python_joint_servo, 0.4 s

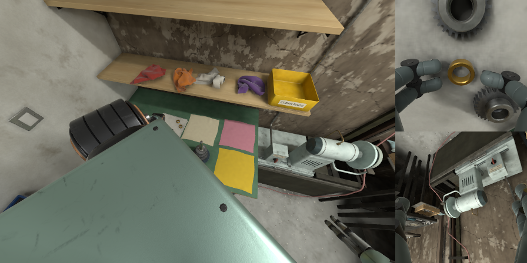R joints -27 76 141 32 -62 -32, 418 -327 1163, 57 1 -82, 0 100 1, 126, tips 0 -75 146, 12 74 147, -12 74 147. L joints -1 39 36 55 -50 -65, 255 610 792, 0 0 -100, -92 40 0, 42, tips 0 30 130, 12 -29 131, -12 -29 131. Torso joints 943. Base. Head 49 57. Camera 98 53 1691, 36 40 -84, 75 -66 0
right.servo_j([-0.473, 1.327, 2.459, 0.554, -1.078, -0.551])
right.gripper.move(0.126)
right.move_thumb(0.000, -0.075, 0.146)
right.move_index(0.012, 0.074, 0.147)
right.move_middle(-0.012, 0.074, 0.147)
left.servo_j([-0.016, 0.678, 0.626, 0.961, -0.870, -1.142])
left.gripper.move(0.042)
left.move_thumb(0.000, 0.030, 0.130)
left.move_index(0.012, -0.029, 0.131)
left.move_middle(-0.012, -0.029, 0.131)
torso.move(0.943)
base.move(0.000, 0.000, 0.000)
head.move(0.848, 1.001)

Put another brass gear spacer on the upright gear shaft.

right.servo_j([-0.466, 1.309, 2.459, 0.556, -1.090, -0.568])
left.servo_j([0.062, 0.653, 0.494, 0.956, -0.834, -1.219])
left.move_thumb(0.000, 0.031, 0.130)
head.move(0.847, 1.001)
